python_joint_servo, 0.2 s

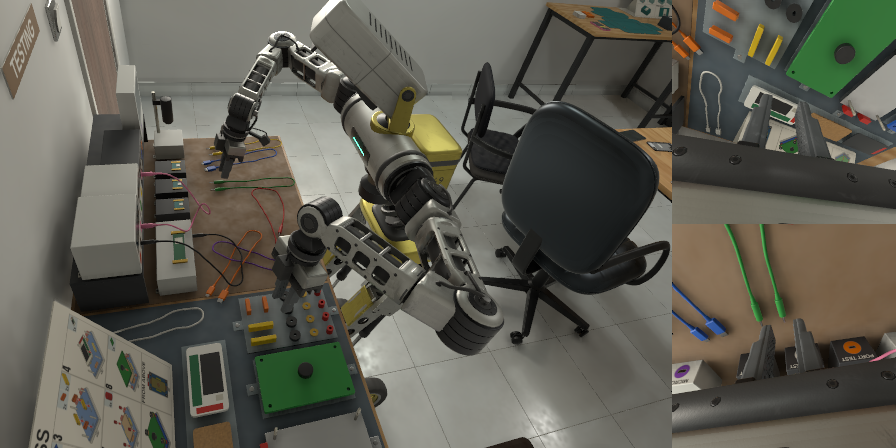R joints 97 67 -107 127 -107 72 -120, 393 -250 75, 24 2 -97, -5 100 1, 22. L joints 117 78 -104 133 -91 90 -111, 354 299 185, 25 6 -97, -25 97 0, 26. Torso joints 369. Base. Camera 523 796 902, -32 -65 -69, -94 30 15
right.servo_j([1.686, 1.171, -1.867, 2.215, -1.860, 1.259, -2.095])
right.gripper.move(0.022)
left.servo_j([2.048, 1.367, -1.810, 2.330, -1.590, 1.578, -1.935])
left.gripper.move(0.026)
torso.move(0.369)
base.move(0.000, 0.000, 0.000)

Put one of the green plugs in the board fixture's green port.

right.servo_j([1.660, 1.159, -1.878, 2.202, -1.883, 1.243, -2.087])
